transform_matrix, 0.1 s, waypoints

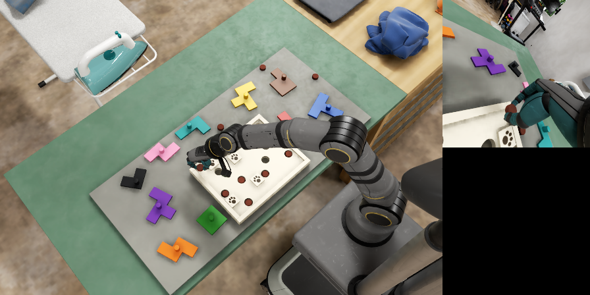R 510 247 78, 0 -1 -100, 78 62 -1, 9, tips 13 24 104, 13 53 105, 6 37 54. Base. Camera 4 559 1323, 36 -29 -89, -66 -75 -3
matrix: -0.623 0.782 -0.005 0.510 0.782 0.623 -0.010 0.247 -0.005 -0.010 -1.000 0.078; gripper: 0.009; thumb: 0.013 0.024 0.104; index: 0.013 0.053 0.105; middle: 0.006 0.037 0.054
base: 0.000 0.000 0.000

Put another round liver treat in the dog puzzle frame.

matrix: -0.871 0.492 -0.007 0.490 0.492 0.871 -0.001 0.220 0.006 -0.005 -1.000 0.075; gripper: 0.000; thumb: 0.014 0.035 0.101; index: 0.015 0.043 0.102; middle: 0.006 0.038 0.052
